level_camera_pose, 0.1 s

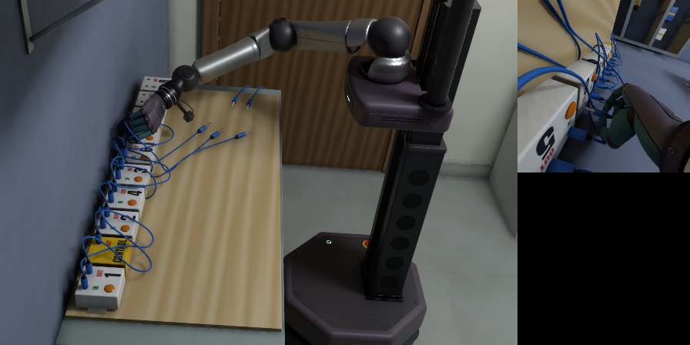R -289 1008 1429, -89 41 -22, 22 -4 -97, 2, tips 18 34 106, 18 57 108, 7 45 63, -10 43 55, -22 42 51. Base. Camera 1111, 5 61 79, 100 -7 0
R428752607411541478522496403002t500500500i500500500m500500500r500500500l500500500 B500500500

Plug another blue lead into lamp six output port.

R428752607411541478522496403000t501510496i502490495m500500501r500500501l501499501
